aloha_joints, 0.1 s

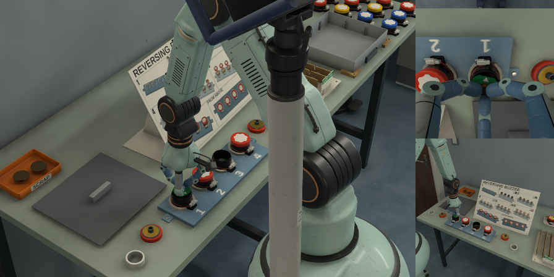R joints 8 32 128 1 15 -69, 369 -52 861, 0 -1 -100, 49 87 -1, 8, tips 0 -13 132, 10 5 132, -11 6 131. Torso joints 312. Base. Camera -401 899 1996, 46 -63 -62, -81 -59 1
[0.132, 0.563, 2.228, 0.021, 0.266, -1.209, 0.06, 0.000, -0.013, 0.132, 0.010, 0.005, 0.132, -0.011, 0.006, 0.131, 0.312, 0.000, 0.000, 0.000]

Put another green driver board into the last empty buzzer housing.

[0.131, 0.562, 2.227, 0.019, 0.266, -1.232, 0.00, 0.000, -0.007, 0.128, 0.003, 0.000, 0.127, -0.002, 0.003, 0.125, 0.312, 0.000, 0.000, 0.000]
